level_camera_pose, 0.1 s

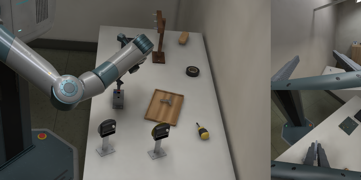R 21 1102 1483, -32 86 39, 77 0 64, 11. L 215 583 1629, 49 7 -87, -87 -3 -50, 128. Camera 1204, 6 62 79, 100 -9 0
R505776621468586539577500564011 L554646657549507413413497450128

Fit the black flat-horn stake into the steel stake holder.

R505776620460586531560500580000
